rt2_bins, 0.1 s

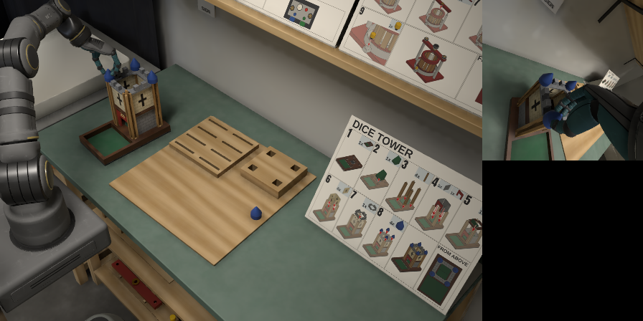R 470 302 222, 0 -1 -100, 67 -74 0, 14, tips 13 26 104, 20 52 105, 6 53 105. Base. Camera -201 -939 1119, 51 53 -68, 71 -70 0

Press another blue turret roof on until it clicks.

0 128 128 126 128 128 128 252 129 132 127 127 125 127 128 126 127 128 128 128
